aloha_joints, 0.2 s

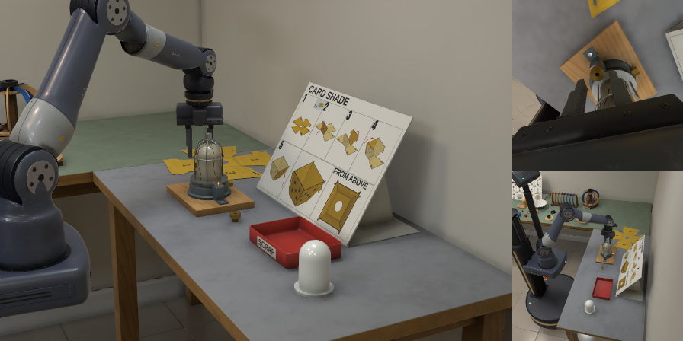R joints -32 43 68 0 70 -42, 504 283 108, -1 -1 -100, 96 -26 -1, 37. Torso joints 395. Camera -25 -1437 632, 35 89 -30, 93 -37 0
[-0.567, 0.743, 1.188, -0.003, 1.224, -0.736, 0.33, 0.395]

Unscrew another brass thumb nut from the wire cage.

[-0.565, 0.746, 1.194, 0.002, 1.210, -0.740, 0.33, 0.395]
